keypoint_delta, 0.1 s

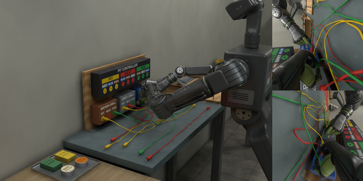R 106 588 1899, -59 72 37, -54 -1 -84, 3, tips 18 34 107, 19 58 108, 7 45 62, -10 43 56, -22 42 51. L 16 586 1752, -61 70 37, -52 0 -86, 3, tips 17 -34 106, 19 -58 108, 6 -45 63, -10 -43 56, -22 -42 51. Base. Camera 653, 0 28 96, 100 0 0

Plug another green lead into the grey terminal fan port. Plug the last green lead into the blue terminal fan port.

R500501501496499494502499501t500505498i501495498m500500500r500500500l500500500 L497500499503501507499500499t501494497i500506497m500501501r500500500l501501500 B500500500
